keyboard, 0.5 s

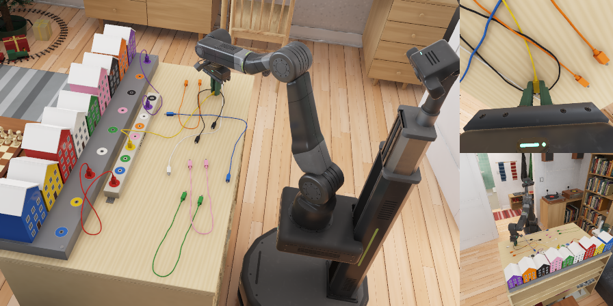R 22 1072 1435, 0 100 0, -67 0 74, 12. Base. Camera 1962, 5 70 71, 100 -7 0

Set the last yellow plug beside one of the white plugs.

> f6 z15
